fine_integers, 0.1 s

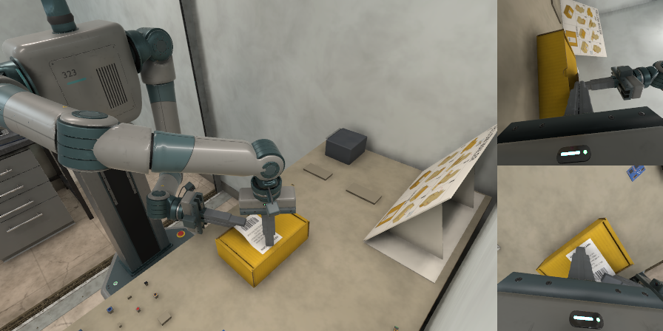R 704 81 86, 0 0 -100, -76 -65 0, 0. L 610 73 92, 90 44 -6, 7 0 100, 0. Base. Camera 1050 -301 715, -58 56 -60, 73 68 -8
70370,8066,8587,-28555,13090,-48,0,60956,7262,9232,10255,15826,15185,20,0,0,0

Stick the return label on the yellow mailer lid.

70364,8009,8030,-28573,13088,-48,49,60932,7251,9701,10254,15832,15171,1320,-4,-2,0
